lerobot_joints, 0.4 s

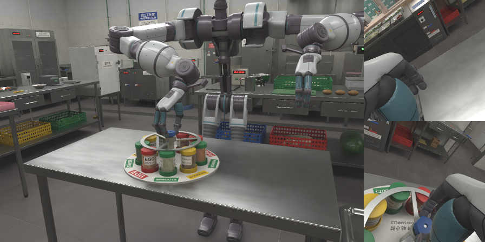R joints 97 25 -106 99 45 -84 113, 723 -22 130, 1 2 -100, 87 -49 0, 28, tips 20 33 153, 30 83 154, 5 79 154. L joints 62 87 -58 123 57 -54 45, 578 440 249, 1 0 -100, -100 0 -1, 75, tips 21 -11 153, 30 -105 155, 6 -106 155. Torso joints 539. Base. Camera 1666 423 445, -89 -37 -25, -38 92 -3
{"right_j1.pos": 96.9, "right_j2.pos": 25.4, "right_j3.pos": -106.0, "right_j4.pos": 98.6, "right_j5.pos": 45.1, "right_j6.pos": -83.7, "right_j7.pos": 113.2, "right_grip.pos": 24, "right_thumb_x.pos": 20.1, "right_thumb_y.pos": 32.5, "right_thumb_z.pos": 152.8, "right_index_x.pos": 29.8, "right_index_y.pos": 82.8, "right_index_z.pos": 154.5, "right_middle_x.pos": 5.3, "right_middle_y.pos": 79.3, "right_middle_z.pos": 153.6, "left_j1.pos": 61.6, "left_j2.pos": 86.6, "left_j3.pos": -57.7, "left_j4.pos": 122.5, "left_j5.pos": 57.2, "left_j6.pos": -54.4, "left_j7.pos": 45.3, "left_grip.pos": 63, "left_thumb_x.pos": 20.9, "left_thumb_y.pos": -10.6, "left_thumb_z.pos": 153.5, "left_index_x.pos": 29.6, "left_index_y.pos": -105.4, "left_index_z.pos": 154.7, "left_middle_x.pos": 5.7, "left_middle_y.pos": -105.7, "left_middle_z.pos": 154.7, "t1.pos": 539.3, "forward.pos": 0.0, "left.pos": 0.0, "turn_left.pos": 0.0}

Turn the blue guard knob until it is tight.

{"right_j1.pos": 94.7, "right_j2.pos": 20.2, "right_j3.pos": -102.5, "right_j4.pos": 92.1, "right_j5.pos": 51.0, "right_j6.pos": -97.6, "right_j7.pos": 128.2, "right_grip.pos": 11, "right_thumb_x.pos": 25.6, "right_thumb_y.pos": 67.1, "right_thumb_z.pos": 140.7, "right_index_x.pos": 29.0, "right_index_y.pos": 59.5, "right_index_z.pos": 146.7, "right_middle_x.pos": 5.9, "right_middle_y.pos": 71.7, "right_middle_z.pos": 150.7, "left_j1.pos": 61.6, "left_j2.pos": 86.6, "left_j3.pos": -57.7, "left_j4.pos": 122.6, "left_j5.pos": 57.2, "left_j6.pos": -54.4, "left_j7.pos": 45.4, "left_grip.pos": 63, "left_thumb_x.pos": 21.0, "left_thumb_y.pos": -10.3, "left_thumb_z.pos": 153.4, "left_index_x.pos": 29.6, "left_index_y.pos": -105.6, "left_index_z.pos": 154.7, "left_middle_x.pos": 5.7, "left_middle_y.pos": -105.9, "left_middle_z.pos": 154.7, "t1.pos": 538.9, "forward.pos": 0.0, "left.pos": -0.1, "turn_left.pos": 0.0}
